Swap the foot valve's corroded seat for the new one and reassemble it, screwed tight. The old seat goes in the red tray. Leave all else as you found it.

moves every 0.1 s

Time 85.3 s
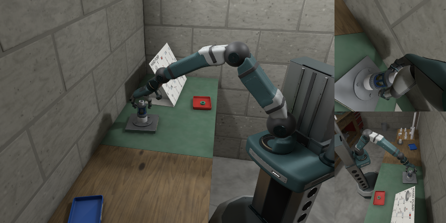C532 R464673544499595532400496508054t514510624i521579626m504579625e565586493

R502501496521478499500t501512500i500488500m500488500
R502501497513487500500t501511500i500501500m500501500
Rt500499500i500497499m501498499
Rt500511498i500487497m501493497
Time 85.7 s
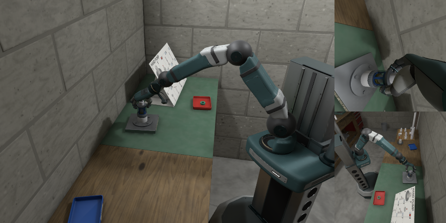C532 R464673544493588546400496491046t515517624i521578626m504578626e566584492

Rt501522495i499477495m501486496
Rt502531491i499474493m501485495
Ri499475494
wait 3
R501500498499501500500
R500499499493506500500
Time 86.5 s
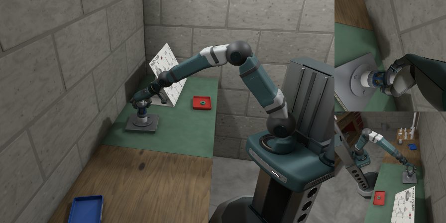C532 R464673544493589546400496492042t515519624i521576625m504575626e566585492

R500498500487512499500
R500498501485515500500
R500498502485517501500
R501498503485518502500t509531491i499478494m500487497
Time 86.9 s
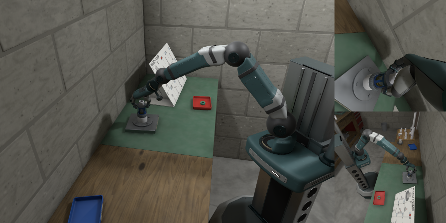C532 R463673544499595531400496509042t510517624i522574625m504575625e564586493

R502498503485518503500
R502498504486519503500t512532491m500488497
R502498504486519504500
R503498504486519505500t514532491
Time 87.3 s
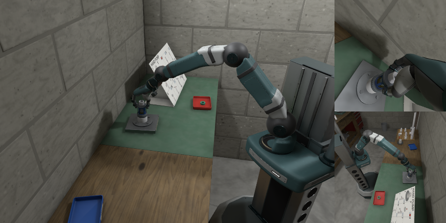C532 R463673544499600509407496537042t508518624i522574625m504575625e564587494

R503499504486520506500
R504499504487520507500t517531491
R504499504488518507500
R504499504492513505500t521531492i496479494m499485497
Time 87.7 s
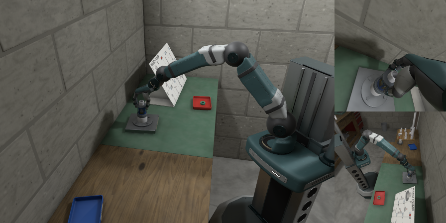C532 R463673543490599493420496560041t504519623i524573625m505577625e565587495

Rt523531492
hold
hold
R501499500500500500500t507527492m501484496
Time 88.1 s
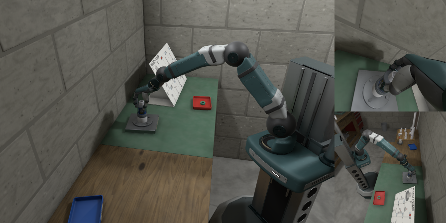C532 R462673543487599491422496563035t525524624i522572625m503577625e565586495

Rt499523493i498479494m501483496
Rt495520494
hold
Rt496517495i499483495m502486497
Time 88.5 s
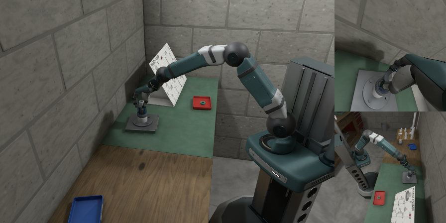C532 R462673543488599492421495562033t527526623i521571625m502576625e565587495

R505499503498502500500t498508498i499493498m501494499
R506499506498504500500t500499500i500501500m500501500
R506499506t500498500i500503500m499503500
Rt499496500i499504500m499504500
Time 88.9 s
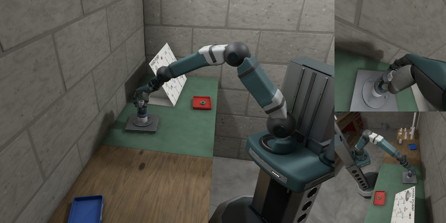C532 R463673544487599491423496564040t529522623i522576626m502578625e565586495

Rt493484501i499512500m500513500
Rt490482501i499513499m502510500
Rt488486500i499510499m502504500
R500499500t492496500i500502500
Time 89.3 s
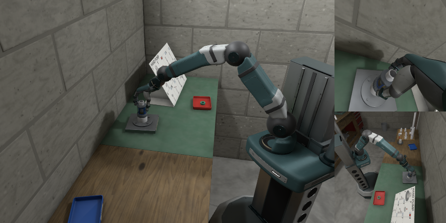C532 R464673544487599490424496564068t518505624i521589625m503588625e565586495

R500492499501499499500t496501500i500498500m501498500
R500481499502496498500
R502468498503495498500
R505459497504495498500t499497500i500503500m500504500
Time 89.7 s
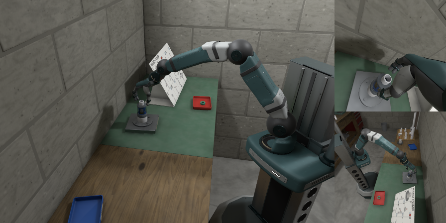C532 R464665544490599493421496561064t516507624i521587625m504586625e567584494

R514459492504494498500t499485500i500515500m500516500
R523466487503494497500t500482499i500518499m500519500
R527477485503495497500t500486498
R525486486503495497500i500506499
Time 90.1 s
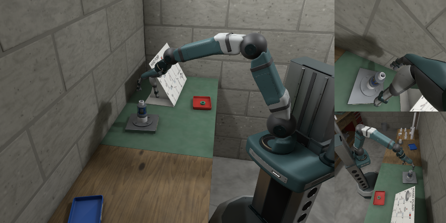C532 R474650539494600498415496553096t515489623i521605624m504605626e578577488

R519492490504494498500
R513495493504494498500
R507498496
R502499498500499499500
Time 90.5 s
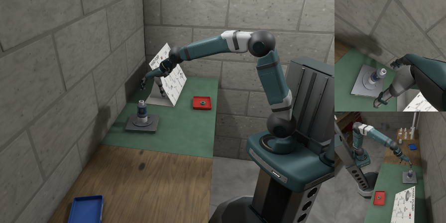C532 R479648536496600502412496547096t515488623i521606624m504606625e583573485

hold
hold
hold
hold
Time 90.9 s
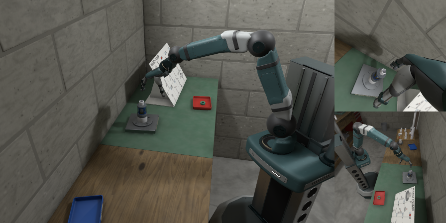C532 R479648536497600502412496547096t515488623i521606624m504606625e583573485

hold
hold
hold
hold
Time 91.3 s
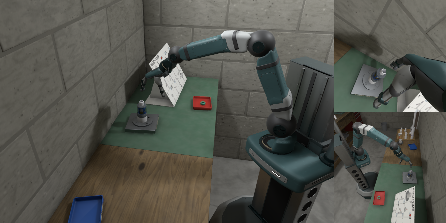C532 R479648536497600502412496547096t515488623i521606624m504606625e583573485

hold
hold
hold
hold
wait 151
done
